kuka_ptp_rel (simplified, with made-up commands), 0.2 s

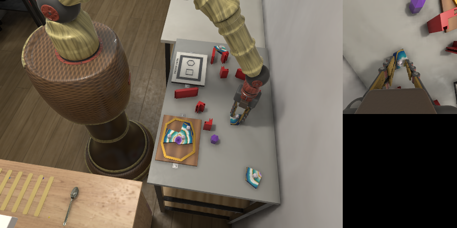R joints 12 52 30 62 0 35 106, 702 -141 886, 0 0 -100, -88 47 0, 33. Torso joints 418. Base. Camera 398 -677 1792, 0 51 -86, 100 1 0

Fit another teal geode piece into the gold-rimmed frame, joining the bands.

PTP_REL {A1 -0.01, A2 0.20, A3 -0.04, A4 -0.16, A5 0.00, A6 0.00, A7 0.02}
GRIP(0.0)
